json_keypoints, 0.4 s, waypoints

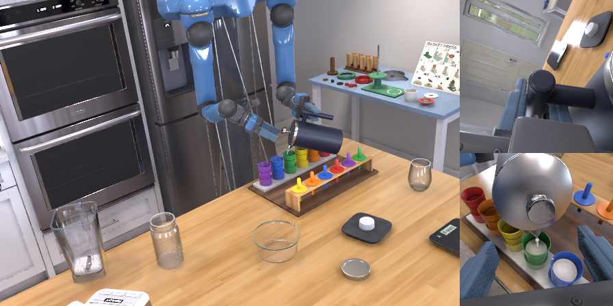R 471 -115 196, 56 63 -53, 80 -58 16, 94. L 574 18 275, 99 -2 -12, -12 -22 -97, 24. Base. Camera 2049 -1092 1049, -81 39 -44, 48 87 -11
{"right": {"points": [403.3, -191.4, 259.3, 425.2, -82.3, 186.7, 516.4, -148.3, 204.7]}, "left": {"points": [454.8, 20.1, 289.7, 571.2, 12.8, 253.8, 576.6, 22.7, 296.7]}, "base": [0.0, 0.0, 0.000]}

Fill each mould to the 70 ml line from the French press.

{"right": {"points": [402.0, -191.4, 259.8, 424.0, -82.4, 187.2, 515.2, -148.3, 205.3]}, "left": {"points": [456.3, 21.4, 292.2, 574.2, 12.9, 269.3, 576.6, 17.2, 288.6]}, "base": [0.1, -0.2, 0.000]}
